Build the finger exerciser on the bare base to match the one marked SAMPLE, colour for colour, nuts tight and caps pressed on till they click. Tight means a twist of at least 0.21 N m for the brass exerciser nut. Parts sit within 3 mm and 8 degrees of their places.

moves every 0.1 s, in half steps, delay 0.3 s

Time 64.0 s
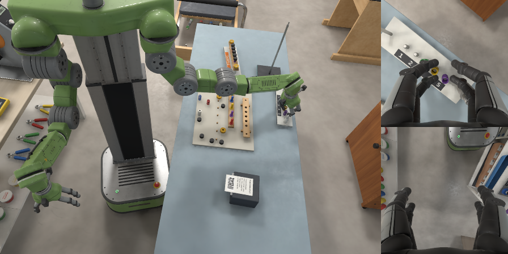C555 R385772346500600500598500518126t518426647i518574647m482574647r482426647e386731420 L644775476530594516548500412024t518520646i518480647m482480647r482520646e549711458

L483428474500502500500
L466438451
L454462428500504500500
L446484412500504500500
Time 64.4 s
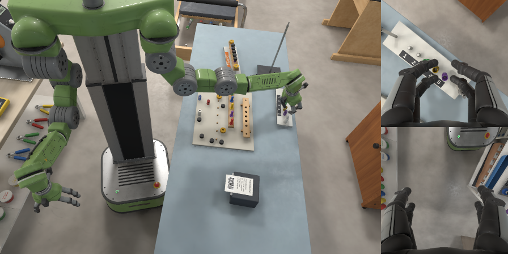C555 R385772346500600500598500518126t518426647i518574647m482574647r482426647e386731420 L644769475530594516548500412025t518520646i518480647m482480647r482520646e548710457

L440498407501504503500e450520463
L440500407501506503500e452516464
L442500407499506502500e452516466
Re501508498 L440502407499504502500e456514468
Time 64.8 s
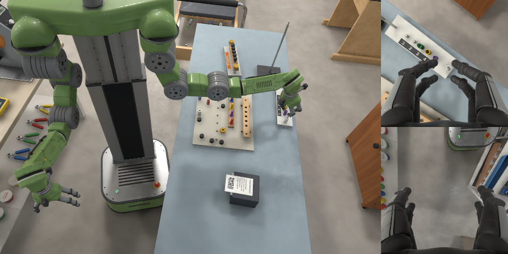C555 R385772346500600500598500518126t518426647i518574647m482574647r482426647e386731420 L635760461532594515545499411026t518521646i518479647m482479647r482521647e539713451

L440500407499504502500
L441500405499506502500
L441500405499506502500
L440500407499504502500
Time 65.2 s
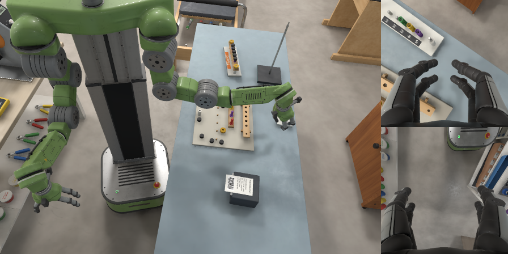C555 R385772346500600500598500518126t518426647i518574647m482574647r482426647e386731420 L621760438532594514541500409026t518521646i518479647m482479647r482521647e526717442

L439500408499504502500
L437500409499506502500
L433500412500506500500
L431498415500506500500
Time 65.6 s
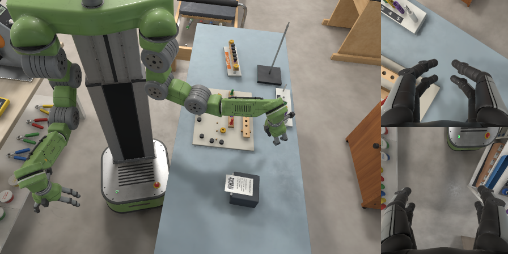C555 R385773346500600500598500518126t518426647i518574647m482574647r482426647e386731420 L611760420532594513538500408026t518521646i518479647m482479647r482521647e520719438

L427498417499506502500
L426498419499506502500
L423500424
L421498425499504502500
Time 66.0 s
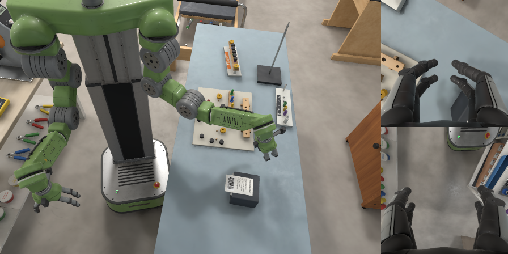C555 R385773346500600500598500518126t518426647i518574647m482574647r482426647e386731420 L597760401533594512534500406026t518521646i518479647m482479647r482521647e512720433

L416500429499506502500
L415500431499508502500
L412500436499506502500
L411498438500506500500
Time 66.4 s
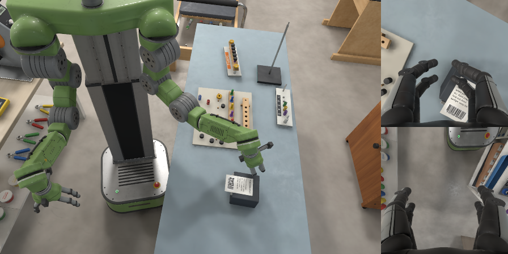C555 R385773346500600500598500518126t518426647i518574647m482574647r482426647e386731420 L578760381533594511530500405026t518521646i518479647m482479647r482521647e504721428

L409498442500506500500
L405500444499506502500
L403500448499506502500
L403500448499508502500
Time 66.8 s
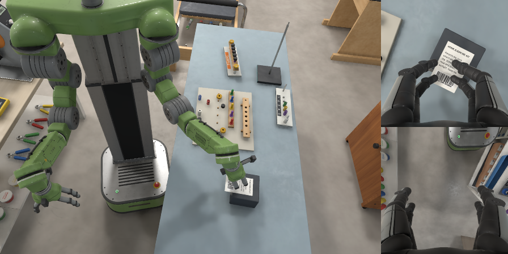C555 R385773346500600500598500518126t518426647i518574647m482574647r482426647e386731420 L561760369534594509526500403026t518521646i518479647m482479647r482521647e499721426

L405498449499508502500
L405498449499506502500
L405500449499506502500
L410500452499506502500
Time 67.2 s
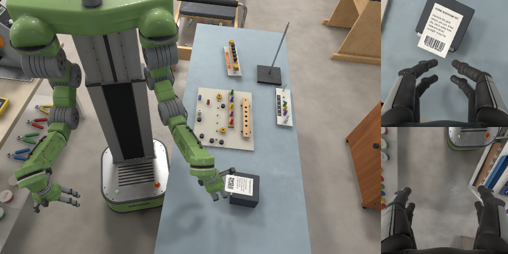C555 R385773346500600500598500518126t518426647i518574647m482574647r482426647e386731420 L538760355534594507520500402026t518521646i518479647m482479647r482521647e492720421

L431510463
L455520477499504502500
L481516489
hold
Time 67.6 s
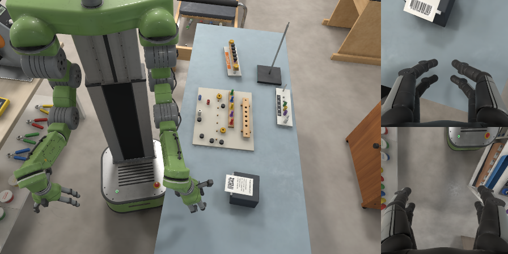C555 R385773346500600500598500518126t518426647i518574647m482574647r482426647e386731420 L520760345535594506517500401026t518521646i518479647m482479647r482521647e488719416

L501500503
hold
hold
hold
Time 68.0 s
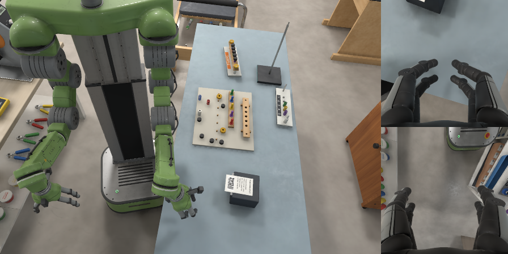C555 R385773346500600500598500518126t518426647i518574647m482574647r482426647e386731420 L514763342534594505515500401026t518521646i518479647m482479647r482521647e486720414

L502498501
L503498502
hold
hold
hold
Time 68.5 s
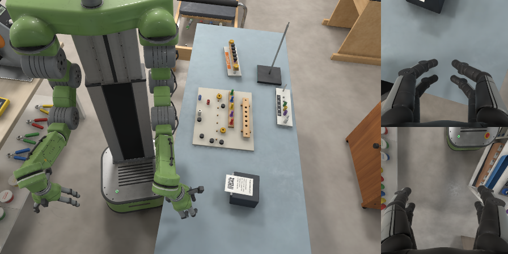C555 R385773346500600500598500518126t518426647i518574647m482574647r482426647e386731420 L514763342534594505515500401026t518521646i518479647m482479647r482521647e486720414

B498501500
B493503500
B485505500
B477507500
B469510500
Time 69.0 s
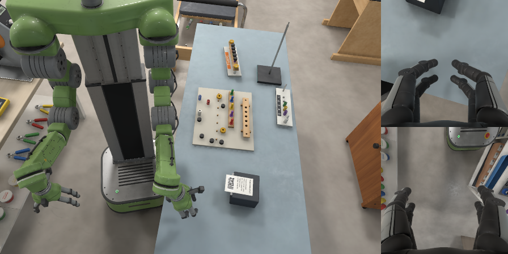C555 R385773346500600500598500518126t518426647i518574647m482574647r482426647e386731421 L515763342534594505515500401026t518521646i518479647m482479647r482521647e487720414

B462513500
B456515500
B450517500
B444519500
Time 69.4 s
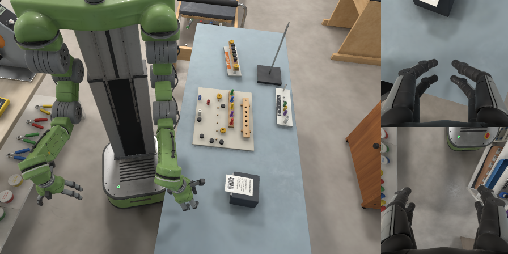C555 R386773356500600500598500518126t518426647i518574647m482574647r482426647e387731431 L516763351534594505515500401026t518521646i518479647m482479647r482521647e488720424

B440521500
B437521500
B435522501
B433523501
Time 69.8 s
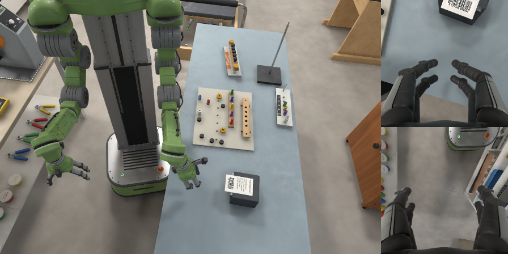C555 R390773381500600500598500518126t518426647i518574647m482574647r482426647e392731460 L520763377534594505515500401026t518521646i518479647m482479647r482521647e492720453

B432523500
B433522500
B434522500
B437522500
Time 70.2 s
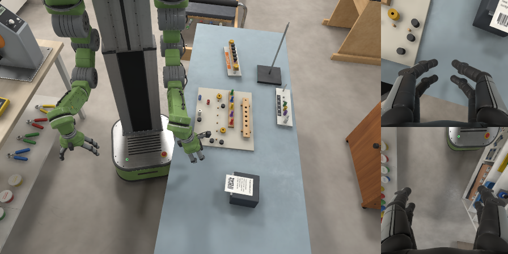C555 R394773408500600500598500518126t518426647i518574647m482574647r482426647e395731482 L524763403534594505515500401026t518521646i518479647m482479647r482521647e496720476

B440520500
B443519500
B449517500
B454516500
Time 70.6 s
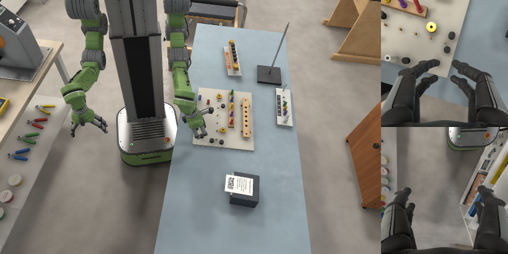C555 R398772437500600500598500518126t518426647i518574647m482574647r482426647e399731511 L528763433534594505515500401026t518521646i518479647m482479647r482521647e500720505

B461513500
B468511500
B476508500
B483506500
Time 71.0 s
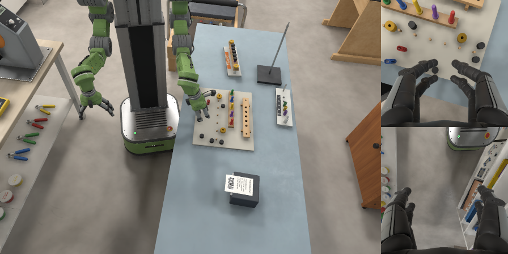C555 R402772463500600500598500518126t518426647i518574647m482574647r482426647e403731539 L532763459534594505515500401026t518521646i518479647m482479647r482521647e504720533

B491503500
hold
hold
L496512502
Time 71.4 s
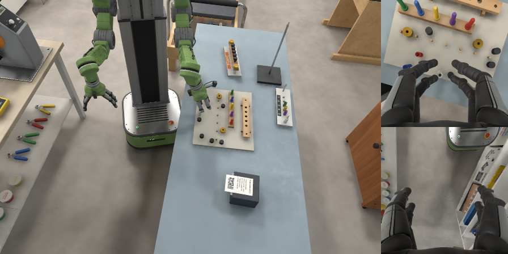C555 R404772473500600500598500518126t518426647i518574647m482574647r482426647e404731547 L534763469534594505515500401026t518521646i518479647m482479647r482521647e505720540

L493522508
L493522512
L494518510
L497510505
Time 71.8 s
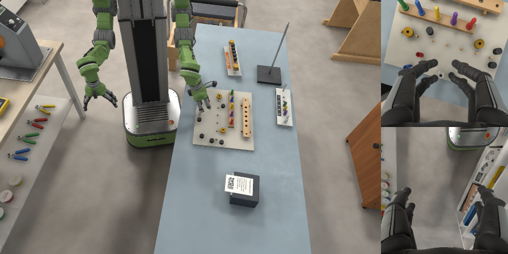C555 R404773473500600500598500518126t518426647i518574647m482574647r482426647e404731547 L533765469534594505515500401026t518521646i518479647m482479647r482521647e505721542

L499504502500498500500
hold
hold
hold
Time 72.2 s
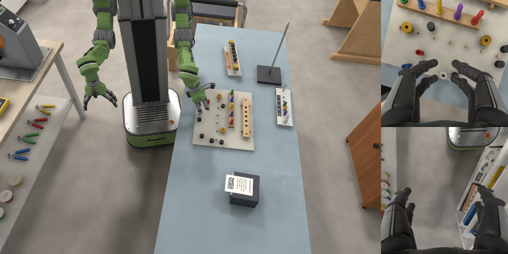C555 R404772473500600500598500518126t518426647i518574647m482574647r482426647e404731547 L532768471534594505515500401026t518521646i518479647m482479647r482521647e505723543

hold
hold
hold
L500516504
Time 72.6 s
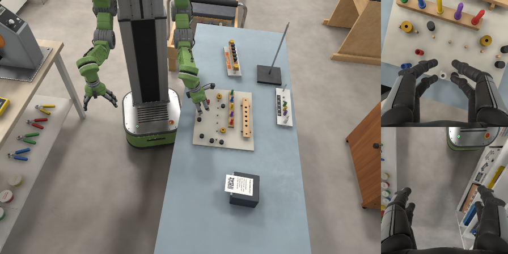C555 R404773473500600500598500518126t518426647i518574647m482574647r482426647e404731547 L532769470534594506516500401026t518521646i518479647m482479647r482521647e505723543

L499532506
L499534506
L500526504
L501514503
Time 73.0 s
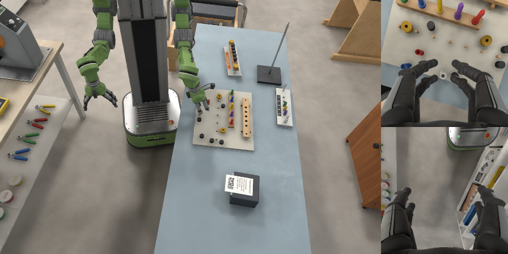C555 R404773473500600500598500518126t518426647i518574647m482574647r482426647e404731547 L532770471534594506516500401026t518521646i518479647m482479647r482521647e505724543

hold
hold
Lt500498500i500503500m500503500r500497500
Lt500495500i500506500m500505500r500495500
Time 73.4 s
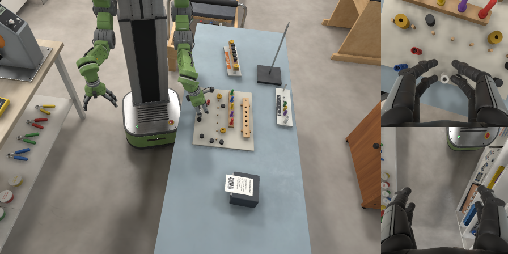C555 R404773473500600500598500518126t518426647i518574647m482574647r482426647e404731547 L532776471534594506516500401026t518521646i518479647m482479647r482521647e505726544

hold
Lt500495500i500506500m500505500r500495500
Lt500495500i500506500m500505500r500495500
Lt500495500i500506500m500505500r500495500
Lt500495500i500506500m500501500r500499500
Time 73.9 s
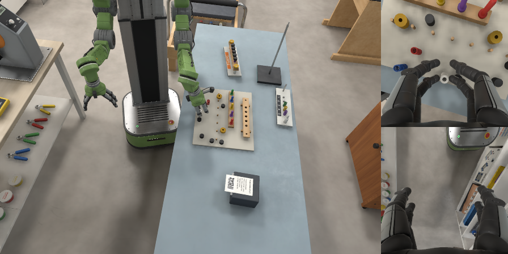C555 R404773473500600500598500518126t518426647i518574647m482574647r482426647e404731547 L532776471534594505516500401015t518516646i518485647m482484647r482516647e505726544

Lt500495500i500506499r500500499
Lt500495500i500506499m500500499r500500499
Lt500495500
Lt500499500i500501500m500502499r500498500
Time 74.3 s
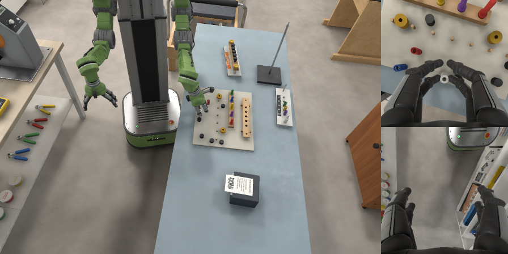C555 R404773473500600500598500518126t518426647i518574647m482574647r482426647e404731547 L532776471534594505516500401004t518511646i518491647m482485647r482515647e505726544

Lt500497498i500506497m500508497r500493497
Lt500498498i500505497m500507498r500494498
Lt500493496i500511494m500513495r500488495
Lt500498499i500504499m500506499r500495499
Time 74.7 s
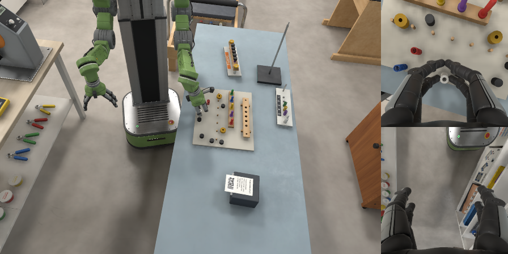C555 R404773473500600500598500518126t518426647i518574647m482574647r482426647e404731547 L532776471534594506516500401000t518507647i518493647m482485647r482516647e505726544

Li500503499
hold
Lm500505498
L501494503
L507468504
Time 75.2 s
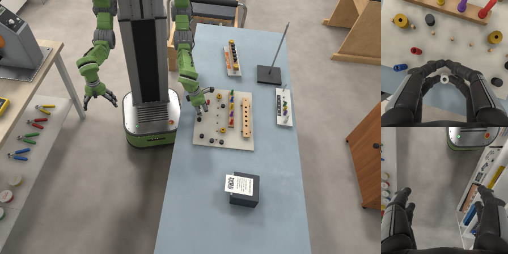C555 R404773473500600500598500518126t518426647i518574647m482574647r482426647e404731547 L532776471534594506516500401000t518507646i518494646m482486647r482515647e505726544

L518444508
L548448520
L581466532
L600480538
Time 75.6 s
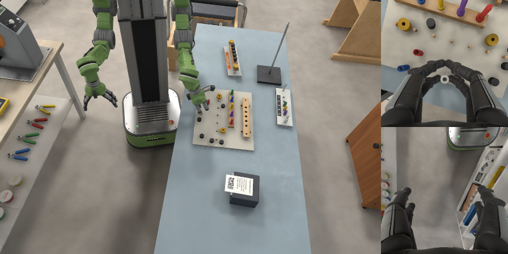C555 R404773473500600500598500518126t518426647i518574647m482574647r482426647e404731547 L533771471534594505516500401000t518507646i518495646m482486647r482515647e505725544

L606484539500498500500
L606488539
L605486538501498498500
L604486540501498498500
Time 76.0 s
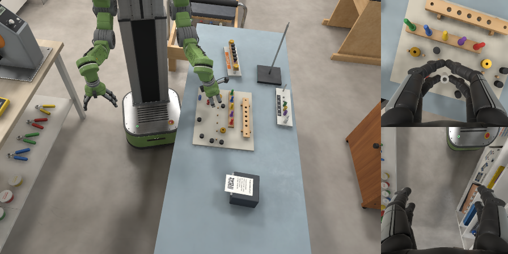C555 R404773473500600500598500518126t518426647i518574647m482574647r482426647e404731547 L551764478533594505516500401000t518507646i518495646m482486647r482515647e509723547

L604486540501498498500
L604486540501498498500
L604486540
L605486538499498497500
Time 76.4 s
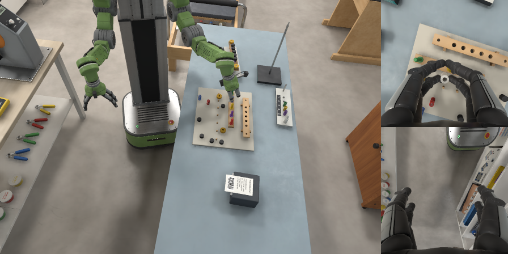C555 R404773473500600500598500518126t518426647i518574647m482574647r482426647e404731547 L577761487533594506518500402000t518507646i518495646m482486647r482515647e519721548

L605486538
L603486537498498499500
L604486540
L604486540499498497500
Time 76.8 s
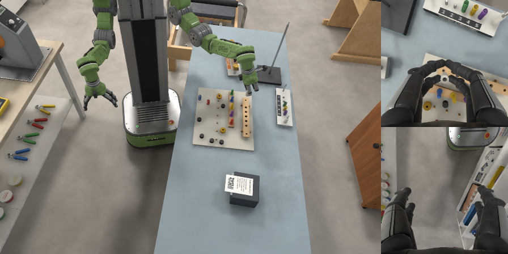C555 R404773473500600500598500518126t518426647i518574647m482574647r482426647e404731547 L600759495533594507519500402000t518507646i518495646m482486647r482515647e529719547

L603484537499496497500
L603484537
L603484537
L602484539
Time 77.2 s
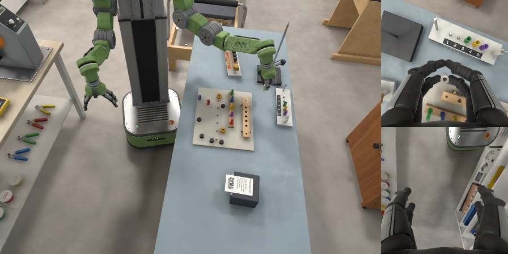C555 R404772473500600500598500518126t518426647i518574647m482574647r482426647e404731547 L622757503533594507521500402000t518507646i518495646m482486647r482515647e543714546

L597484536499498497500
L576488529
L553490521
L525492509
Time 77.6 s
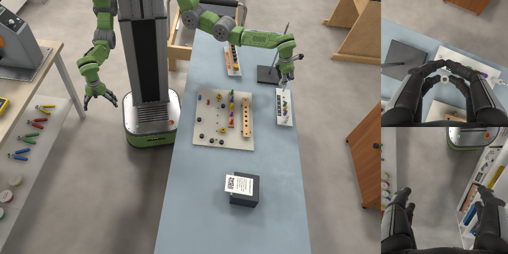C555 R404772473500600500598500518126t518426647i518574647m482574647r482426647e404731547 L645754512532594508522501403000t518507646i518495646m482486647r482515647e558705545

L506494501
hold
hold
hold
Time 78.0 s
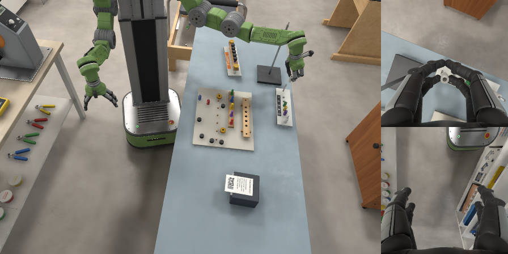C555 R404772473500600500598500518126t518426647i518574647m482574647r482426647e404731547 L653753514533594508523500403000t518507646i518495646m482486647r482515647e564701545

hold
L495498502
hold
Lt500498499
hold
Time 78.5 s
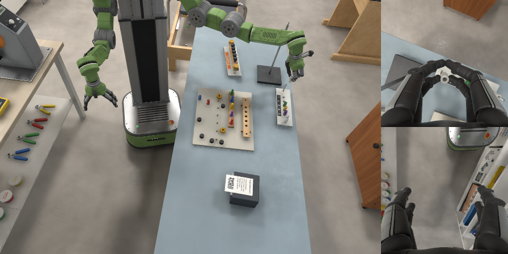C555 R404772473500600500598500518126t518426647i518574647m482574647r482426647e404731547 L653753514533594508523500403000t518507646i518495646m482486647r482515647e564701545

hold
B498500500
B494498500
B491497500
hold
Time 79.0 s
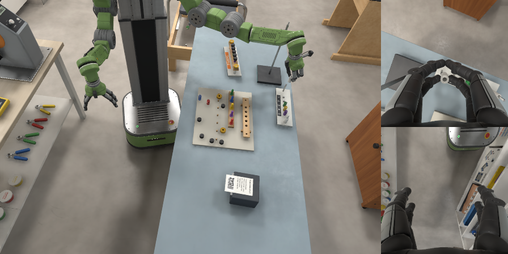C555 R404773473500600500598500518126t518426647i518574647m482574647r482426647e404731547 L652753514533594508523500403000t518508646i518495646m482486647r482515647e563702545

hold
hold
hold
hold
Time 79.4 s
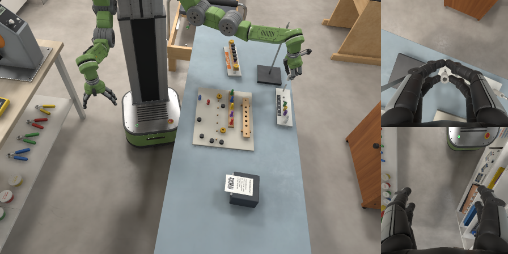C555 R402772477500600500598500518126t518426647i518574647m482574647r482426647e403731550 L651752517534594507523499403000t518508646i518495646m482486647r482515647e562702548

hold
hold
hold
hold
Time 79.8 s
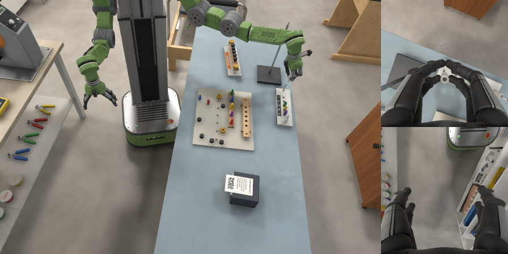C555 R403773475500600500598500518126t518426647i518574647m482574647r482426647e403731550 L651753516533594508522500403000t518508646i518495646m482486647r482515647e562701548

hold
L500518500
L502534501
L501526503500498500500
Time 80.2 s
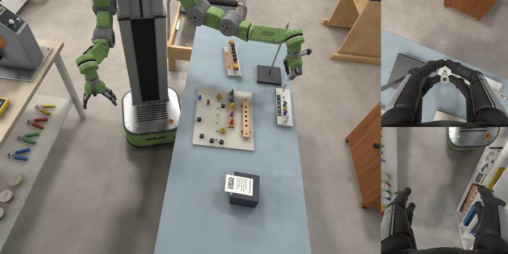C555 R403772476500600500598500518126t518426647i518574647m482574647r482426647e403731550 L651753516534594508523500403000t518508646i518495646m482486647r482515647e562702548

hold
hold
hold
hold
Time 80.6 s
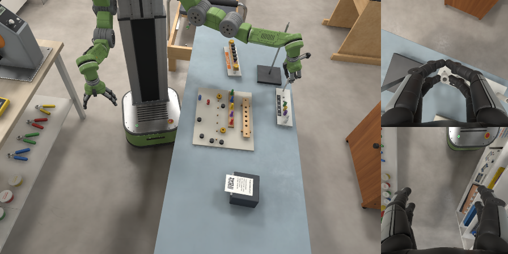C555 R403772476500600500598500518126t518426647i518574647m482574647r482426647e403731550 L652758516533594508523500403000t518508646i518495646m482486647r482515647e563703548

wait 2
L496500500
L494502499
L496510500
L496518502
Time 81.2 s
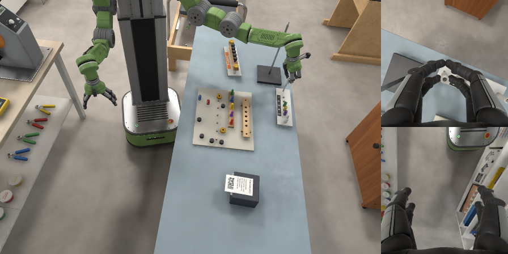C555 R403773476500600500598500518126t518426647i518574647m482574647r482426647e403731550 L652758516533594508523500403000t518508646i518495646m482486647r482515647e562703548

L496530502
L497538501
L499542502
L497542501
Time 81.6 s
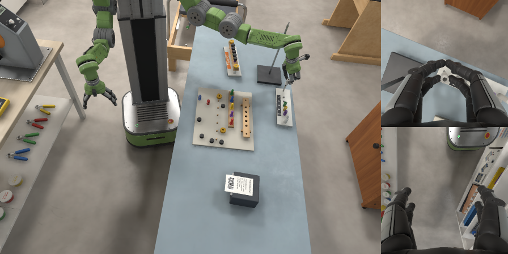C555 R403772476500600500598500518126t518426647i518574647m482574647r482426647e403731550 L651761516533594508523500403000t518508646i518495646m482486647r482515647e562705548

L497536501
L497528501
L498514503
L496504502
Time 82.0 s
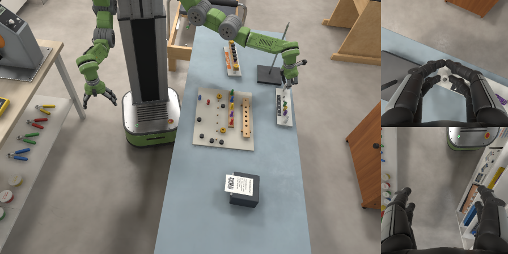C555 R403772476500600500598500518126t518426647i518574647m482574647r482426647e403731550 L651770516533594508523500403000t518508646i518495646m482486647r482515647e562707547

hold
hold
Lr500495498
Lt500501500i500499500m500502499r500497499
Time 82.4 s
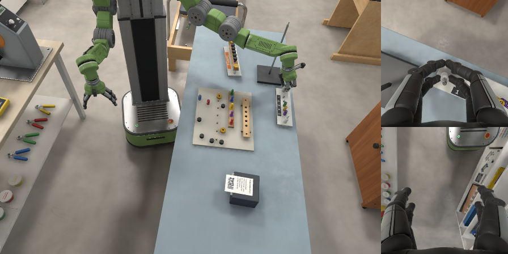C555 R403772476500600500598500518126t518426647i518574647m482574647r482426647e403731550 L651774516533594508523500403000t518508646i518495646m482486647r482515647e562709547

Lt500508500i500491500m500497499r500502499
Lt500512501i500485501m500494500r500506500
Lt500511500m500493500r500506500
hold
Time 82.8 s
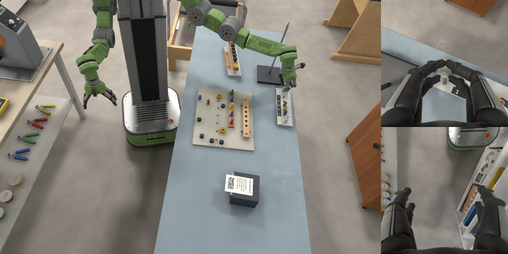C555 R403772476500600500598500518126t518426647i518574647m482574647r482426647e403731550 L651774516533594508523500403000t518509646i518494646m482486647r482515647e562709547

Li500496500m500498500
Lt500501500
L499492502
L497466501
